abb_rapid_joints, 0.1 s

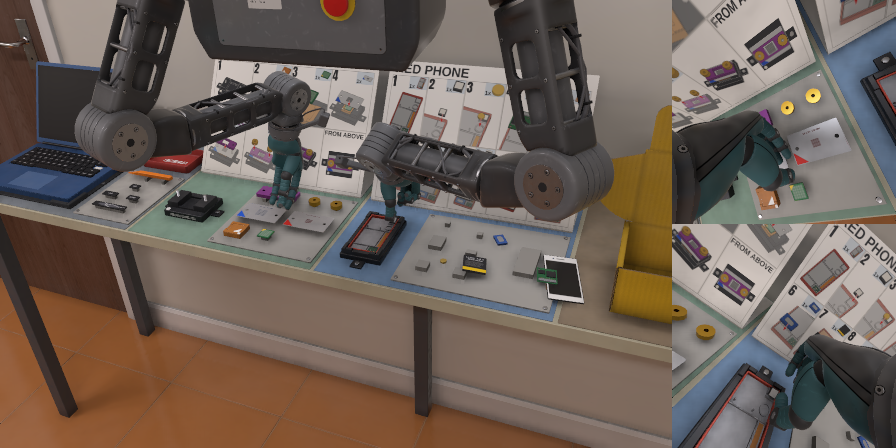R joints -20 23 -60 113 -42 -70 74, 209 -32 30, 1 0 -100, 100 -3 1, 16, tips 17 25 106, 17 68 107, 6 44 74, -10 40 66. L joints -36 15 -19 126 -6 -94 34, 153 193 54, -64 0 -77, -75 -24 62, 15, tips 15 -32 124, 21 -62 126, 4 -62 125, -12 -63 122. Torso joints 520. Camera -881 -403 743, 77 36 -54, 38 -92 -7
T_ROB_R: MoveAbsJ [-19.9,23.5,-59.9,113.4,-42.2,-69.9,73.6], vmax, fine, tool0;
T_ROB_R: g_MoveTo 16.4;
T_ROB_R: Set_thumb [17.2,24.6,106.3];
T_ROB_R: Set_index [17.1,68.5,107.3];
T_ROB_R: Set_middle [6.3,43.6,73.9];
T_ROB_R: Set_ring [-9.9,40.0,65.9];
T_ROB_L: MoveAbsJ [-36.4,14.8,-18.7,126.5,-6.3,-94.0,34.5], vmax, fine, tool0;
T_ROB_L: g_MoveTo 15.0;
T_ROB_L: Set_thumb [14.9,-31.8,124.0];
T_ROB_L: Set_index [21.0,-61.9,125.5];
T_ROB_L: Set_middle [4.1,-61.7,125.0];
T_ROB_L: Set_ring [-12.5,-62.7,121.7];
Set_torso [519.6];

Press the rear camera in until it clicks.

T_ROB_R: MoveAbsJ [-19.0,22.7,-59.4,112.0,-41.4,-69.2,73.3], vmax, fine, tool0;
T_ROB_R: g_MoveTo 18.2;
T_ROB_R: Set_thumb [17.3,23.3,106.3];
T_ROB_R: Set_index [16.7,69.5,107.1];
T_ROB_R: Set_middle [6.3,43.6,74.0];
T_ROB_R: Set_ring [-9.9,39.9,65.4];
T_ROB_L: Set_thumb [14.7,-31.1,123.8];
T_ROB_L: Set_index [21.0,-61.9,124.8];
T_ROB_L: Set_middle [4.1,-61.8,125.1];
T_ROB_L: Set_ring [-12.5,-62.4,121.8];
